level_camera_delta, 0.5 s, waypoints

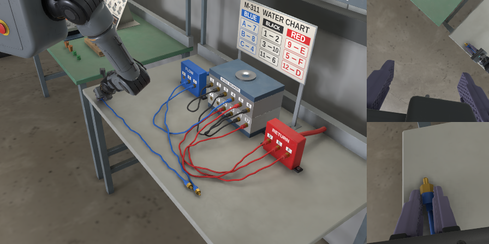R -420 971 1531, -42 71 57, 81 1 59, 19. L -655 331 1771, 0 100 0, 90 0 -44, 94. Base. Camera 1771, -1 59 80, 100 1 0

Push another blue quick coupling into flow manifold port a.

R512469503500500500481 L500500500 B500500500
